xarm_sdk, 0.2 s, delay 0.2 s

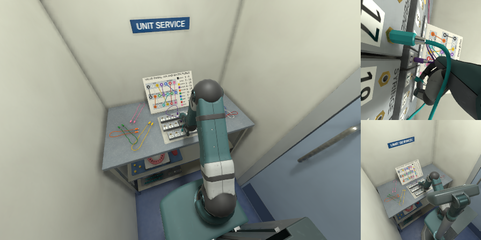R 635 -124 51, 48 -62 -62, 83 56 9, 1, tips 17 35 106, 18 56 108, 6 45 63. Base. Head -19 47. Camera 15 147 740, 65 -22 -73, -32 -95 0
arm.set_servo_cartesian([635.4, -124.4, 51.1, 171.9, 51.1, 117.7])
arm.set_gripper_position(7)
arm.move_thumb(17.1, 34.9, 105.9)
arm.move_index(18.5, 56.3, 108.0)
arm.move_middle(6.2, 44.9, 63.1)
base.move(0.0, 0.0, 0.0)
head.move(-18.8, 47.0)

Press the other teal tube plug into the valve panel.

arm.set_servo_cartesian([627.9, -117.4, 48.9, 173.2, 43.3, 115.8])
arm.set_gripper_position(2)
arm.move_thumb(18.8, 41.9, 102.9)
arm.move_index(19.5, 49.1, 104.0)
arm.move_middle(6.2, 44.9, 63.0)
